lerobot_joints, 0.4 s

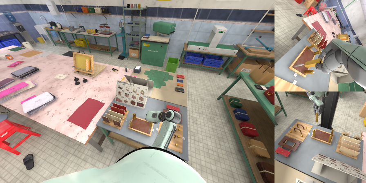R joints 9 4 121 42 -112 -85, 482 63 279, 27 0 -96, -3 100 -1, 7, tips 19 37 148, 22 72 150, 8 54 76, -13 52 68. Torso joints 835. Base. Head 23 46. Camera 104 32 1009, 64 27 -72, 39 -92 0
{"j1.pos": 9.4, "j2.pos": 4.3, "j3.pos": 121.3, "j4.pos": 42.5, "j5.pos": -111.9, "j6.pos": -85.4, "grip.pos": 6, "thumb_x.pos": 19.2, "thumb_y.pos": 37.3, "thumb_z.pos": 148.3, "index_x.pos": 21.8, "index_y.pos": 72.2, "index_z.pos": 150.2, "middle_x.pos": 8.3, "middle_y.pos": 54.4, "middle_z.pos": 76.0, "ring_x.pos": -13.3, "ring_y.pos": 51.8, "ring_z.pos": 67.7, "t1.pos": 834.8, "forward.pos": 0.0, "left.pos": 0.0, "turn_left.pos": 0.0, "pan.pos": 23.0, "tilt.pos": 45.7}

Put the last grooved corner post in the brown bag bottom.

{"j1.pos": 9.4, "j2.pos": 3.1, "j3.pos": 118.9, "j4.pos": 42.4, "j5.pos": -110.0, "j6.pos": -87.9, "grip.pos": 0, "thumb_x.pos": 20.9, "thumb_y.pos": 52.5, "thumb_z.pos": 143.7, "index_x.pos": 23.6, "index_y.pos": 57.8, "index_z.pos": 145.3, "middle_x.pos": 8.3, "middle_y.pos": 53.8, "middle_z.pos": 76.2, "ring_x.pos": -13.3, "ring_y.pos": 51.2, "ring_z.pos": 68.0, "t1.pos": 834.9, "forward.pos": 0.2, "left.pos": 0.0, "turn_left.pos": 0.0, "pan.pos": 22.9, "tilt.pos": 45.7}
